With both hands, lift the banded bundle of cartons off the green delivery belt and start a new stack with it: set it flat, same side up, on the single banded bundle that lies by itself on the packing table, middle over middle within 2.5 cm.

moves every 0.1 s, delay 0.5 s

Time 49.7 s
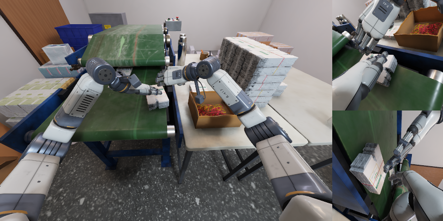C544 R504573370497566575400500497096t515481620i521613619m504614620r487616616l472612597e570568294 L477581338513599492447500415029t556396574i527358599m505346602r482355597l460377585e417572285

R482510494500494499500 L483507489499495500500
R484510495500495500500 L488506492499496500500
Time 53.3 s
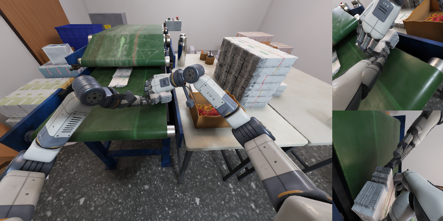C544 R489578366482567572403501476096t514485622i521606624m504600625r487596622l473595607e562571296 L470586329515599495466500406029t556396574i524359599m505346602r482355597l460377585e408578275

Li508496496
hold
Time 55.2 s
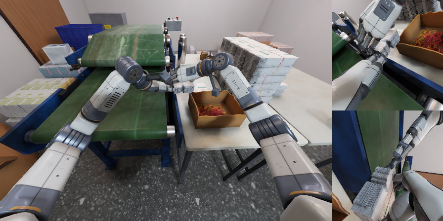C544 R520574379491567574401500487096t515485622i521606624m504599626r487596622l473595607e571566294 L496581345514599492456499410030t556396574i527357597m505346602r482355597l460377585e430571292

R530508520501503501500 L535510520502505500500e534474503
R524516516 L531518516i506497497e532482499
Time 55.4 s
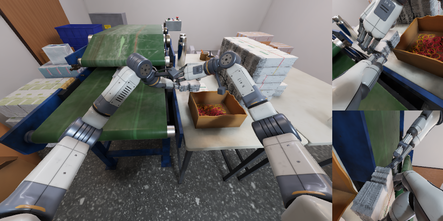C544 R529574383495567574400500493096t515485622i521605624m503599626r487596622l473595607e573564294 L503582351513599492451499413030t556396574i527357597m505346602r482355597l460377585e437568295

R514522510 L522524509e520494497
R504524504 L512524502e506503499
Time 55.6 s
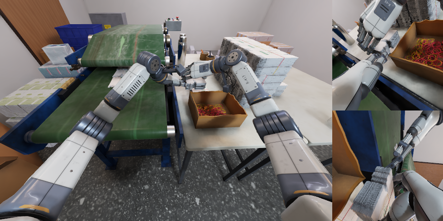C544 R537574388498567574400501497096t516485622i521608623m503599626r487596622l473595607e572562294 L510582357513599491447499415030t556396574i527356596m505346602r482355597l460377585e445564297

R498523501 L500512498e492504501
R497520500 L493495496e484498502
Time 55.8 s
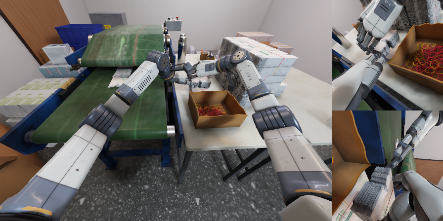C544 R545575393499567574400500499096t515485622i521608623m504599626r487596622l473595607e571558296 L517583362513599490445499417030t556396574i527356596m505346602r482355597l460377585e454559298

R498514500t501544505 L487485494i506497495e477495502
R500510500 L483487493i500497496e475496502
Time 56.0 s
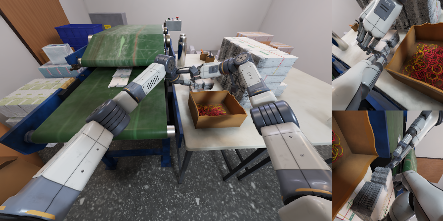C544 R551580395500567575400500500096t515485622i521608623m503599626r487596622l473595607e568555297 L522588365512599491444499417030t556396574i527356597m505346602r482355597l460377585e460555298

R500512500t502527499i501481503m501495499r500496500l500498501 L485492494i496499499e479498501
R499513500t503519500i501484503m501500500 L491495496i495500500
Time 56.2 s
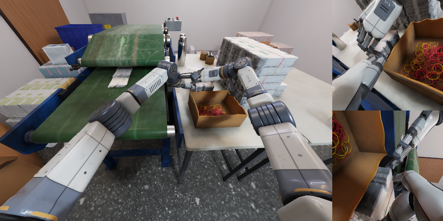C544 R552585396500567575400500500096t516485622i520608623m504599626r487596622l473595607e567556298 L523593365512599491444500417030t556396574i527357598m505346602r482355597l460377585e462555298

R500513500t505513500i502486503r500495500l500497501
Rt506508500i502490502m500503500 Li498502502
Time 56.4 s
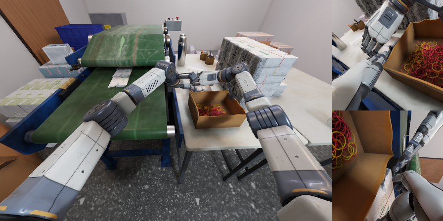C544 R551589396500566575400499500079t514502626i520601626m503591626r487596622l473595607e567559298 L522591364513599492443501418031t556396574i532355595m505346602r482355597l460377585e458555299

Rt507504501i502493502m500504500 L500501501
R501511500t508501500i502495501m500504500
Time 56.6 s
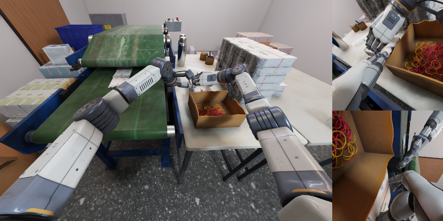C544 R551589396500565576400499501073t512505627i519603625m503583625r487595622l473595607e568560298 L518588363513599492443501418031t556396574i531354594m505346602r482355597l460377585e453554299

Rt509499500i502496501m500503500
Rt509498501i501498501m500502501
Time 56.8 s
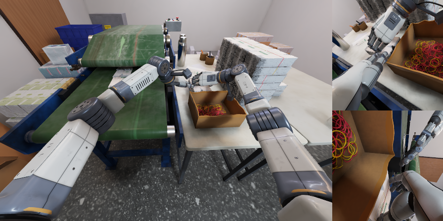C544 R551589396501565576400499501074t510503626i518602625m504582625r487592622l473593608e568561297 L516587362513599492443501418031t556396574i528355595m505346602r482355597l460377585e450554300

Rt509498501m500502501
R503509499498500500500t506497500i501498501m500502500
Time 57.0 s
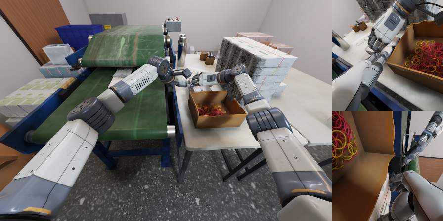C544 R551590396500565576400499501076t509502625i518602625m504584625r487590622l473591608e568561297 L516587362513599492443501418030t556396574i527356596m505346602r482355597l460377585e450554299

Rt506499500i501496501m500501500 L501502502
Rt506504501i501494502m500499500
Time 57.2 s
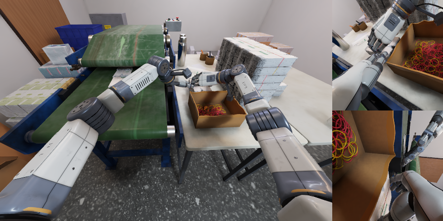C544 R551590396500565576400500501078t509501625i519602625m504586625r487590622l473591608e568561297 L516587362513599492443501418030t556396574i527357597m505346602r482355597l460377585e450554299

Rt506505501i501493501
Rt507502501i501495501
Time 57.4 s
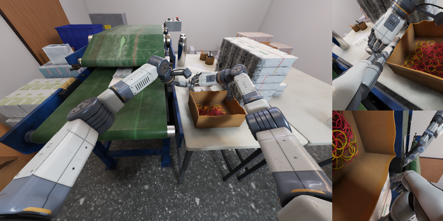C544 R550590396501565576400500501080t509500625i520602625m504587625r487590622l473591608e567561297 L516587362513599492443500418030t556396574i527357597m505346602r482355597l460377585e450554299

Rt507501501i501496501
R503507500t504501501i500498501 L499500501
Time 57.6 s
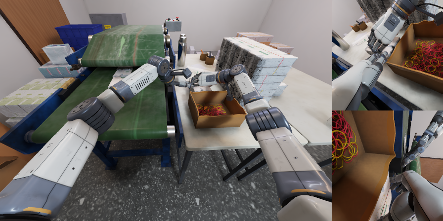C544 R550590396501565576400500501081t509500625i520603625m504588625r487590622l473591608e567561297 L516587362513599492443500418030t556396574i527357597m505346602r482355597l460377585e450554299

R503501499t501500500i500499500m500501500 L497499501
R503494499t500498500i500501500m500502500r500502500l500502500 L495497501
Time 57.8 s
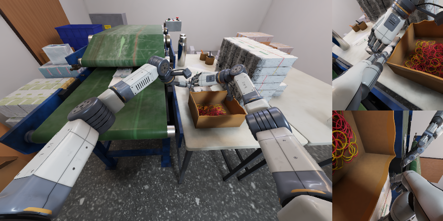C544 R550590396501565576400500501080t508500625i520602625m504588625r487590622l473591608e567561297 L516587362513599492443500418030t556396574i527357597m505346602r482355597l460377585e450554299

R503485499t500496500i500503499m500505500r500504500l500503499 L494493499
R501476498t501492499i500507497m500512500r500512500l500509496 L494487496
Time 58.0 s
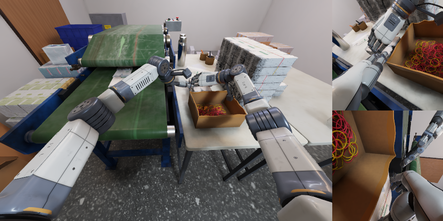C544 R550590396501565576400500501080t508500625i520601625m504588625r487590622l473591608e567561297 L516587362513599492443500418030t556396574i527357597m505346602r482355597l460377585e450554299

R500470495t503484494i500518489m500524495r500522495l499522486 L494481493
R500467492t505478490i501520488m500525492r500524492l500521486 L492476490
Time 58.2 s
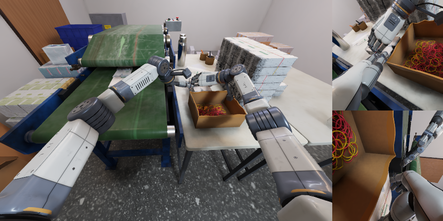C544 R550590396501566575400500501080t508500625i520602625m504588625r487590622l473591608e567561297 L516587362513599492443500418030t556396574i527357597m505346602r482355597l460377585e450554299

R500465488i501509493 L490473486
R500467486i501503497m500510494r500510494 L487474482
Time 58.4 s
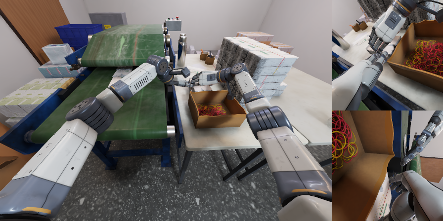C544 R551588395501566575400500501082t508499625i520603625m504589625r487591622l473593608e567560297 L515586362513599491443500418030t556396574i527357597m505346602r482355597l460377585e449554299

R500471484t502496497l499504497 L485477479
R500476483l499504497 L485481479
